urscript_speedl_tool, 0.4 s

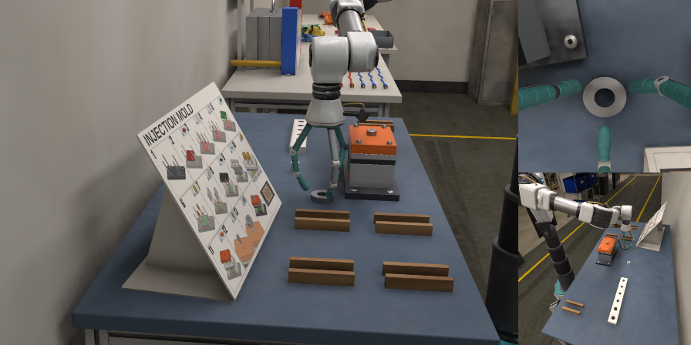R 147 501 1344, 1 100 0, -70 1 -71, 60, tips 0 -36 199, 32 18 199, -32 18 199. Base. Camera 532, 0 33 94, 100 -1 0

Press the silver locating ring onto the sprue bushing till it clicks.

speedl(in_tool([0.001, 0.000, 0.028, 0.00, 0.00, 0.00]), a=5)
rq_move(167)
set_thumb([0.000, 0.000, 0.000])
set_index([0.000, 0.000, 0.000])
set_middle([0.000, 0.000, 0.000])
set_base([0.000, 0.000, 0.000])
